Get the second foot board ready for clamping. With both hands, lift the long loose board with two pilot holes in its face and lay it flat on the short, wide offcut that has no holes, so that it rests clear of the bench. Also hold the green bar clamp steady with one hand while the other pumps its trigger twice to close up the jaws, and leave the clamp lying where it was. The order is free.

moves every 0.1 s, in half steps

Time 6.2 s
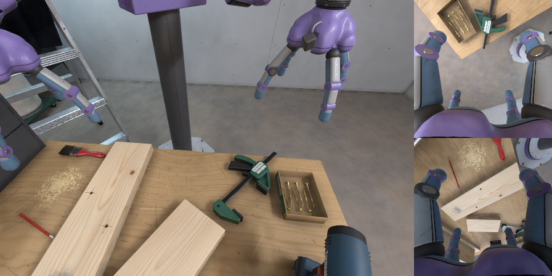C545 R410561329500600500599500516196t500390679i609500679m500609679r391500679 L559562363500600500401500484195t500610679i610500679m500390679r390500679

hold
Ri503500499r497500499
Ri513500494r487500494
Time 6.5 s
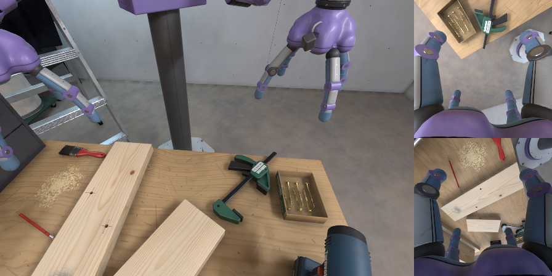C545 R410561329500600500599500516196t500390679i611500678m500609679r389500678 L559562363500600500401500484195t500610679i610500679m500390679r390500679

Ri523500489r477500489
Ri526500486r474500486
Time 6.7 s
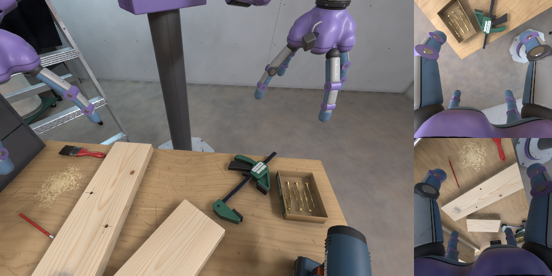C545 R410561329500600500599500516196t500390679i626500672m500609679r374500672 L559562363500600500401500484195t500610679i610500679m500390679r390500679

Ri521500486r479500486
Ri514500489r486500489
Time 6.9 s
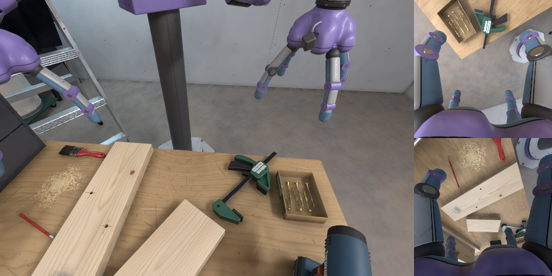C545 R410561329500600500599500516196t500390679i639500663m500609679r361500663 L559562363500600500401500484195t500610679i610500679m500390679r390500679

Ri509500493r491500493
hold
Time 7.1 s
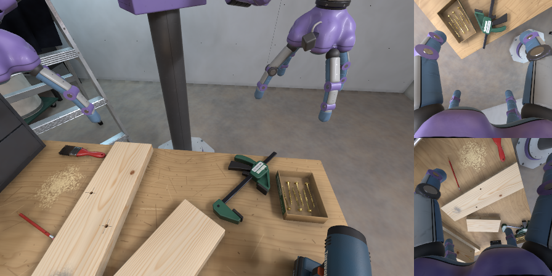C545 R410561329500600500599500516196t500390679i646500658m500609679r354500658 L559562363500600500401500484195t500610679i610500679m500390679r390500679

Rt500501500m500499500 Lt500499500i499500500m500501500r501500500
R508504503t500512500m500488500 L502502500498504500500t500488500i488500500m500512500r512500500
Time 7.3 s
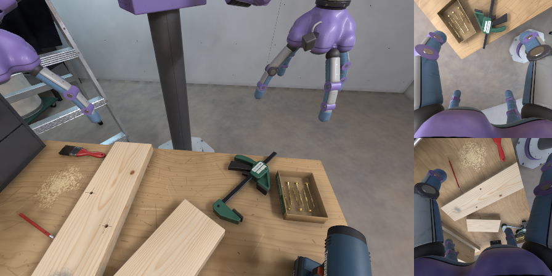C545 R410561329500600500599500516196t500391679i645500659m500608679r355500659 L559562363500600500401500484195t500609679i609500679m500391679r391500679

R519508505498498498500 L504508497496508503500i488500500m500512500r512500500
R536516511497494494500t500510500m500489500 L506514497494514503500t500490500i489500500m500511500r511500500
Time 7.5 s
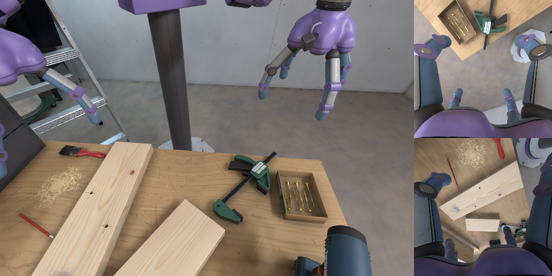C545 R413562330501600499598499518177t500402679i644500659m500598679r356500659 L560563363499600498401499488177t500599679i598500679m500402679r402500679

R551524519495490493500t500506499m500490499 L508520499490522503500t500494500i489500500m500511500r511500500
R566532523495488493500t500505500m500489500 L510526499487528506500t500495500i489500500m500511500r511500500
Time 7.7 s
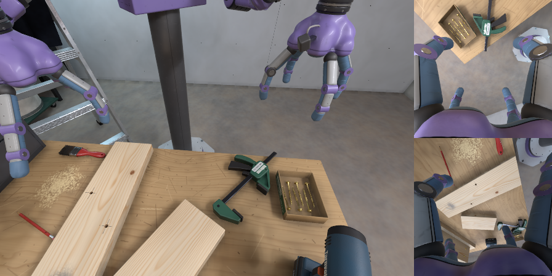C545 R419565332504600497598497522167t500405679i644500659m500592679r356500659 L560565362497600494400497497167t500595679i592500679m500408679r408500679

R578536526495488495500t500506500m500489500 L512532500483534506500t500495500i489500500m500511500r511500500
R586540525495486495500t500507500m500488500 L510534503480536505500t500493500i489500500m500511500r511500500
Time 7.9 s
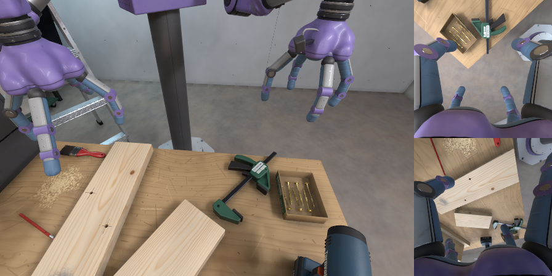C545 R428569335506600496596495526157t500409679i644500659m500585679r356500659 L562568362494599488401495510157t500592679i586500679m500414679r414500679

R588540526495486493500t500508500m500489500 L509536505478536503500t500492500i489500500m500511500r511500500
R589540528497484492500t500508500m500489500 L507534505476536503500t500492500i489500500m500511500r511500500
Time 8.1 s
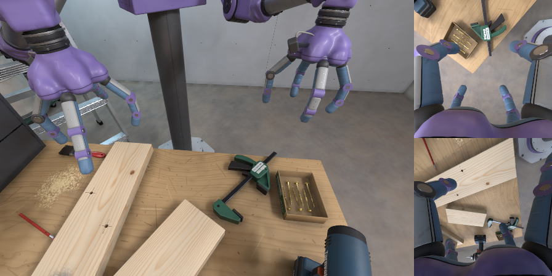C545 R438573337509599495595493532145t500414679i644500659m500578679r356500659 L562572362491598481403495524145t500586679i579500679m500421679r421500679

R589540528497482492500t500508500m500488500 L505536505476536501500t500491500i489500500m500511500r511500500
R588540526497482494500t500508500m500488500 L501536506476536499500t500491500i488500500m500512500r512500500
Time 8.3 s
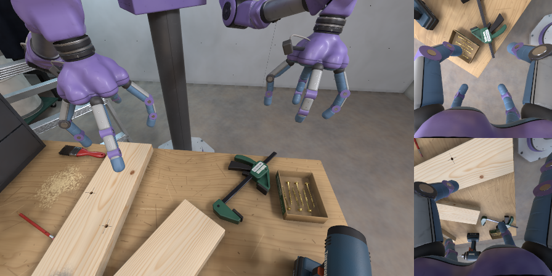C545 R447578340512599495592491538132t500419679i644500659m500571679r356500659 L563576363487596474407498537133t500581679i572500679m500428679r428500679

R586538527497482494500t500508500m500488500 L497536508476536499500t500491500i488500500m500512500r512500500
R589538528499480494500t500508500m500488500 L497538508476536499500t500491500i488500500m500512500r512500500
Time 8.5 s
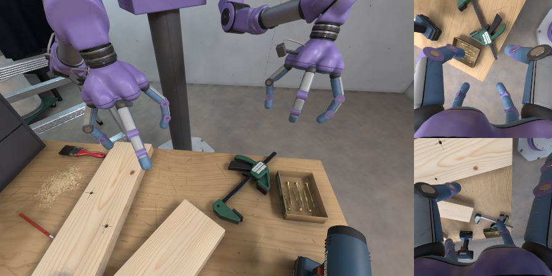C545 R457582343515599495589489545120t500424679i644500659m500564679r356500659 L562579363484593468413502550120t500575679i565500679m500435679r435500679

R589538528499480494500t500508500m500488500 L495538507475534497500t500491500i488500500m500512500r512500500
R590536526497480494500t500511500m500489500 L491538505475534495500t500489500i488500500m500512500r512500500
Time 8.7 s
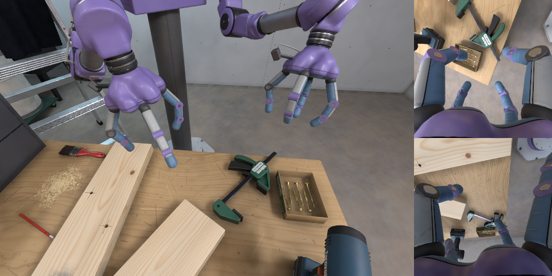C545 R466586346517598497585487551108t500430679i644500659m500557679r356500659 L561583364480590461420508560107t500569679i558500679m500442679r442500679

R590534524497478494500t500512500m500494500 L489538508475534493500t500488500i487500500m500513500r513500500
R590534524497478494500t500512500m500496500 L491538507475536493500t500488500i487500500m500513500r513500500
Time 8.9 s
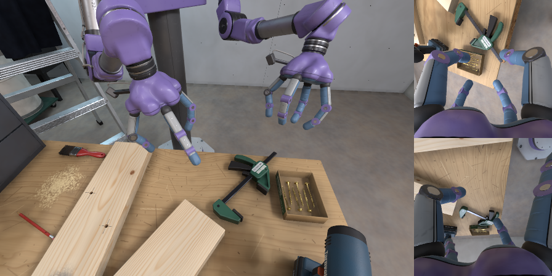C545 R476589349519598497580486559096t500438679i644500659m500553679r356500659 L560587364478587456429516569091t500561679i550500679m500450679r450500679

R590534524497478494500t500512500 L491538505477536493500t500487500i487500500m500513500r513500500
R590534524495480495500t500503499i501500499m500493498r499500499 L493538505477536495500t500487500i487500500m500513500r513500500
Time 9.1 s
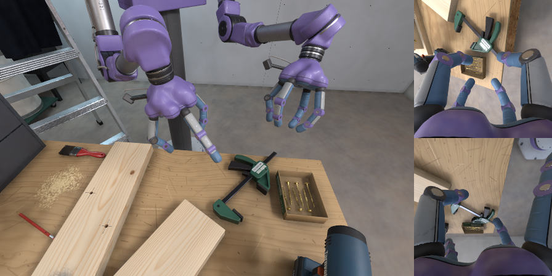C545 R486593351521598498574485565087t500445679i644500659m500552679r356500659 L559591365473584452439524576075t500553679i542500679m500458679r458500679

R592534522495480497500t500512497i498500501m500480494r502500501 L495538505477536497500t500487500i487500500m500513500r513500500
R594532522494480497500t500505499i502500498m500495499r498500498 L497538505477538497500t500487499i494500499m500506499r506500499
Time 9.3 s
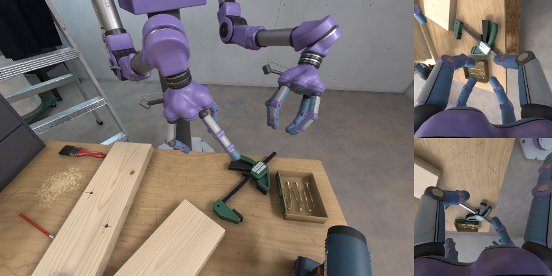C545 R496597354522597499569485571071t500450677i641500662m500540676r359500662 L558595365468580449450531581060t500545679i535500679m500465679r465500679

R593532520494480497500t500512498i499500500m500490497r501500500 L500538502478538499500t500487499i494500499m500506499r506500499
R589538516494482499500t500497502i503500497m500512503r497500497 L498542500478538499500t500493499i498500499m500502499r502500499
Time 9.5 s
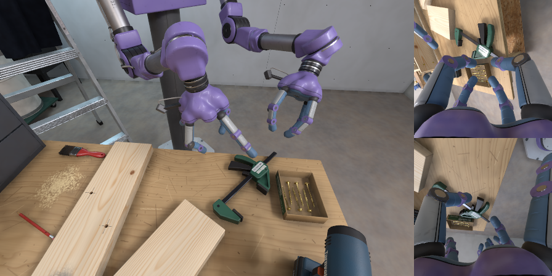C545 R506600356523597499563486576065t500454677i639500663m500539676r361500663 L558599365461576448462538584049t500536678i533500679m500467679r467500679

R586544512494486499500i503500497r497500497 L497550496480536499500t500494497i486500495m500514495r514500495
R574552508492490499500i508500493r492500493 L491556491484530500500t500496500i498500500m500502500r502500500
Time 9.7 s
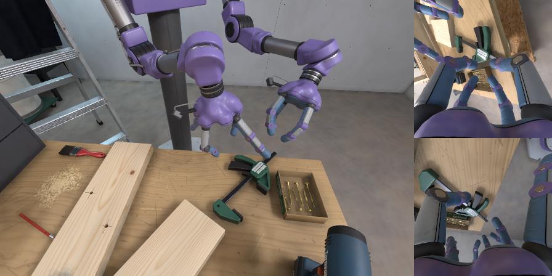C545 R515605357523597498559487580080t500449679i638500664m500549678r362500664 L557605365454572449474544586040t500533677i527500677m500473677r473500677

R555556501i508500493r492500493 L486556484490520499500t500498501r499500501
R536552497496500501500 L481548482494510499500
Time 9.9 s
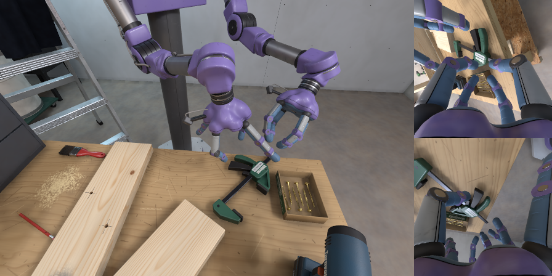C545 R521611357523597497558489581083t500449679i642500661m500551679r358500661 L555611363451571449479547586041t500532678i529500678m500471678r471500678

R522540495496502501500 L484534486t500497499i495500498m500505498r505500498
R510524497i504500496r496500496 L491520493t500488494i481500491m500519491r519500491
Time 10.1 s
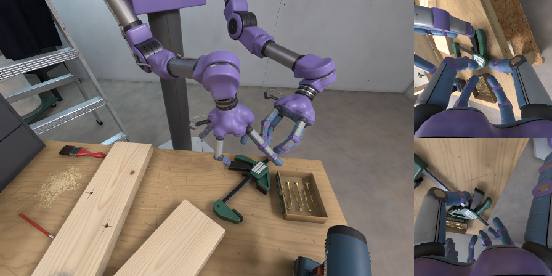C545 R523615357522597496558490581083t500448679i643500660m500551679r357500660 L554614362450570449480548585037t500530678i526500677m500474677r473500677

R502510498i504500496 Lt500497499i495500498m500505498r505500498
L500500498t500493497i492500496m500508496r509500496
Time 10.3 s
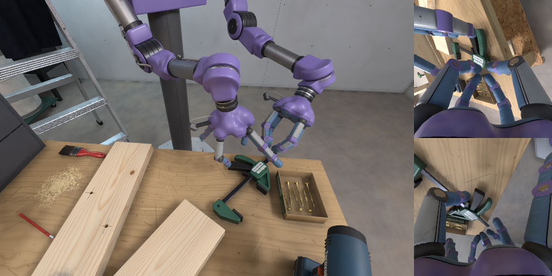C545 R523616357522597495559490580083t500448679i643500660m500551679r357500660 L553614361451570449480548585024t500526676i519500674m500481674r481500674

Ri503500497r496500496 Lt500506504i513500506m500487506r487500506
hold
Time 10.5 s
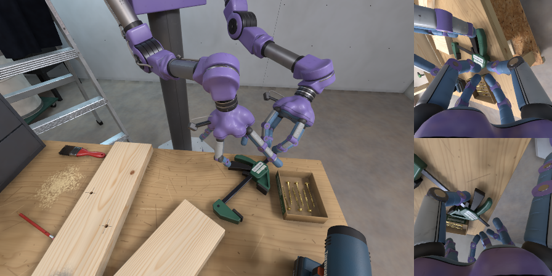C545 R523616357522597495559490580083t500448679i643500661m500551679r357500660 L554614361451570449480548585030t500527677i523500676m500477676r477500676

R502508500 L497508496500498500500
R504518499498500502500 L491518491500494500500
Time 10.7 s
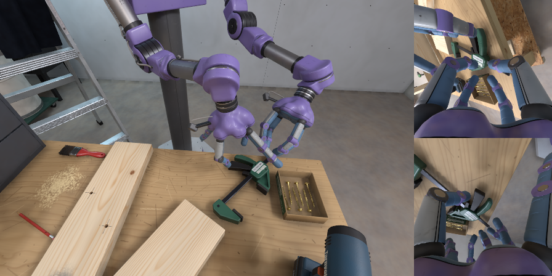C545 R523617357522597495559491580083t500448679i642500661m500551679r357500660 L553615361451570448479548585040t500530679i529500679m500471679r470500679

R508530497496500503500i503500497 L486528484500492500500
R510536497 L483536480500494500500
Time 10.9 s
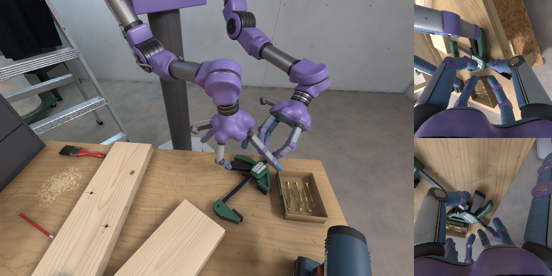C545 R524620356521598494559492580083t500448679i642500661m500551679r357500660 L551619359453570447476548585041t500530679i530500679m500470679r470500679

R510536497498500502500 L483534480500496500500
R506528497i503500497 L486528484
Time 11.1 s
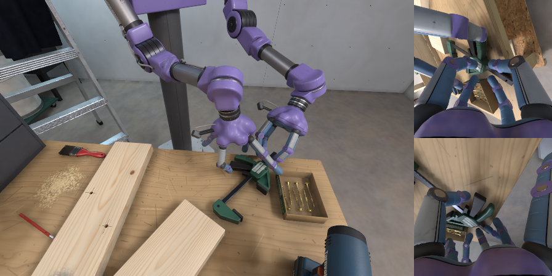C545 R525624356520598494559493581083t500448679i641500662m500551679r357500660 L550622357453570447476548584041t500530679i530500679m500470679r470500679

R504518499498500500500 L488522489
R504516499i503500497 L493516491
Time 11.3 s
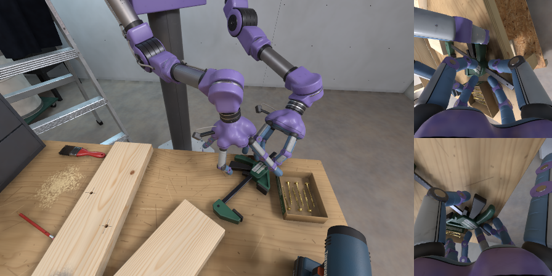C545 R525626356520598493559493581083t500448679i640500663m500551679r357500660 L549624355453570447475548584041t500530679i530500679m500470679r470500679

R504512499i503500497 L495512495
Ri506500494
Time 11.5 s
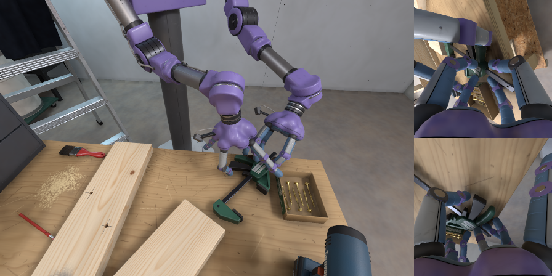C545 R525627356520598493559493581083t500448679i639500664m500551679r357500660 L548625355453570446475548584040t500530679i530500679m500470679r471500678

hold
Lt500496500i495500500m500505500r504500500
hold
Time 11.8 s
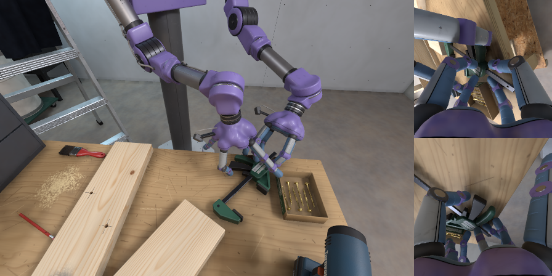C545 R525627356520598493559494581083t500448679i640500663m500551679r357500660 L548625355453570446475548584039t500529679i529500679m500470679r471500679

Lt500495500i495500500m500506500r504500500
Lt500496500i495500500m499506499r505500500
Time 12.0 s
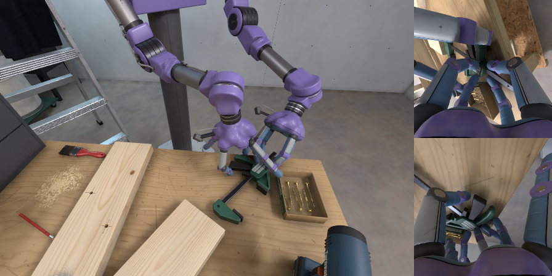C545 R525627356520598493559494581083t500448679i640500663m500551679r357500660 L548625355453570446475548584034t500526679i526500679m501472680r474500679

L498504502502500500500t500496500i495500500m499507499
L498504502t500496500i499500500m499507499r505500500
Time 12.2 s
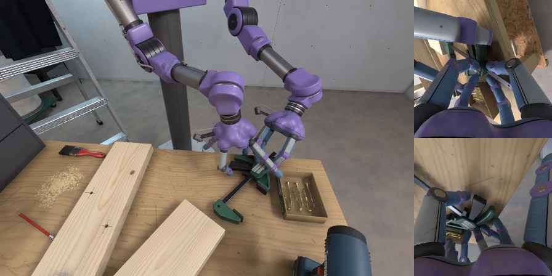C545 R525627356520598493559494581083t500448679i640500663m500551679r357500660 L548625355453570446475548584030t500523679i524500680m501474680r477500679

Lt500495500i500500499m499508499r505500500
Lt500501500m499508499r505500500
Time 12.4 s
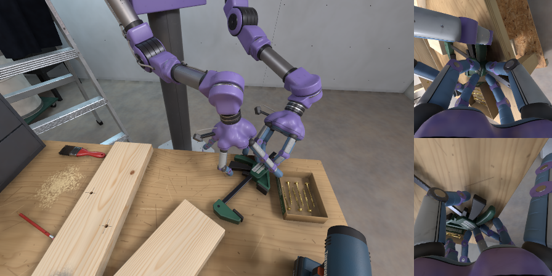C545 R525627356520598493559494581083t500448679i640500663m500551679r357500660 L548625355454570446475548584028t500522679i524500679m501475681r478499679

Lm499509498r500501500
R500500500 Lt500501499m498510498
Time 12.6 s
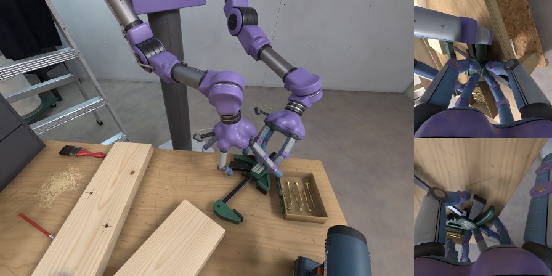C545 R525627356520598493559494581083t500448679i640500663m500551679r357500660 L549625355454570446475548584027t500524679i524500679m503477681r480499680

L496506503502500500500m497510497
Lm497510498
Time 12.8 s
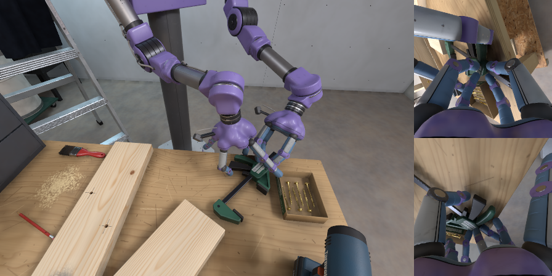C545 R525627356520598493559494581083t500448679i640500663m500551679r357500660 L548624355454570446475548584025t500524679i524500679m503479681r478500679

Lm497510498
Lm497511497
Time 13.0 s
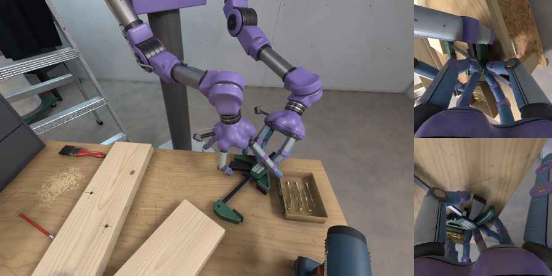C545 R525627356520598493559494581083t500448679i640500663m500551679r357500660 L549624354454570446475549584024t500524679i524500679m503481682r478500679

Lm497511497
Lm497512497
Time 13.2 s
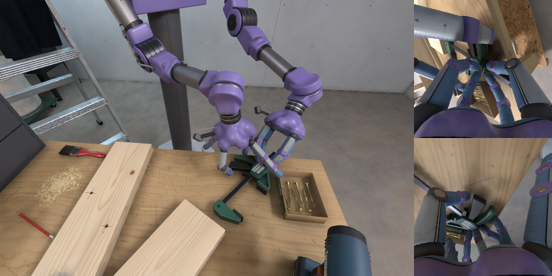C545 R525627356520598493559494581083t500448679i640500663m500551679r357500660 L548624354454570446475549584021t500524679i524500679m504483682r478500679

hold
Lt500496498i495500498m496511494r507500497
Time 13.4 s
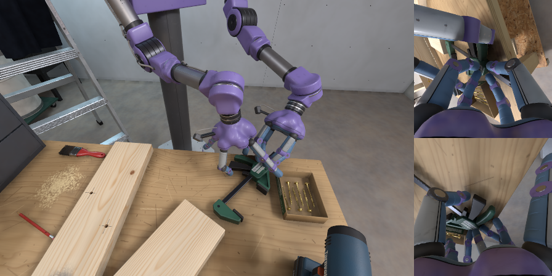C545 R525627356520598493559494581083t500448679i640500663m500551679r357500660 L549624354454570445475549584018t500524679i524500679m505486682r478500679

Lt500492496i489500495m495515490r512500494
Lt500489495i486500493m495519487r515500492
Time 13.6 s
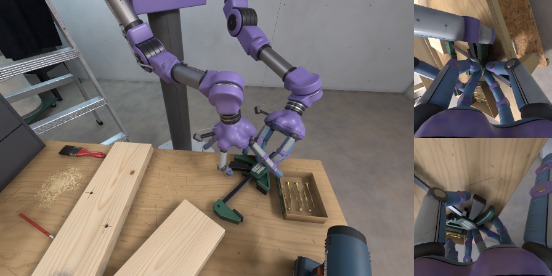C545 R525627356520598493559494581083t500448679i640500663m500551679r357500660 L548624354454570445475549584014t500522678i520500677m505488680r484500677

R500500500 Lm495517489
Lt500498499i498499499m495510494r505500497
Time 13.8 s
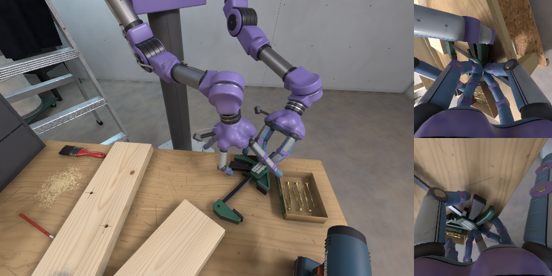C545 R525627356520598493559494581083t500448679i640500663m500551679r357500660 L548624354454570446475549584008t500518676i515502675m505490678r485499676

Lt500498499i498499499m495511494r506500497
Lt500501500i501498501m495507496r502501499
L499512504
Rt500508500m500494500r497500497
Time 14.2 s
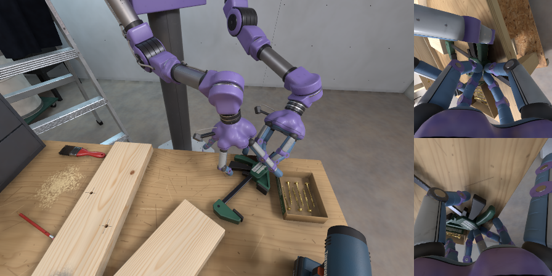C545 R525627356520598493559494581083t500449679i640500663m500551679r357500660 L548624354454570446475548584008t500518676i517502676m505490678r485499676

Rt500512500m500489500
Rt500513500m500489500
